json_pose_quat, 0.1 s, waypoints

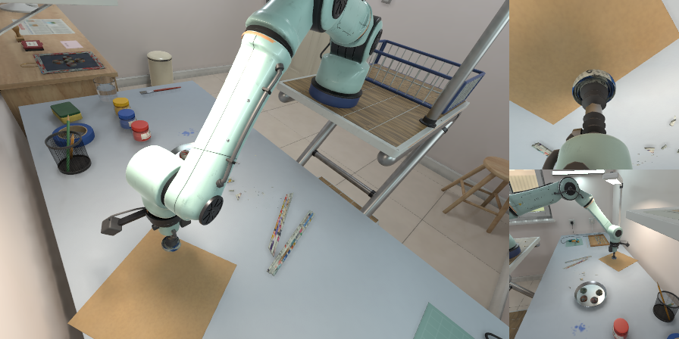R 918 58 812, -1 0 -100, 0 -100 0, 0. Camera 1014 347 1292, -55 -52 -66, -76 63 14
{"arm": {"position": [0.918, 0.058, 0.812], "rotation": [0.001, 1.000, 0.000, -0.004], "gripper": 0.000}}

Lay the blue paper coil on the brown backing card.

{"arm": {"position": [0.950, 0.096, 0.798], "rotation": [0.000, 1.000, 0.000, -0.001]}}
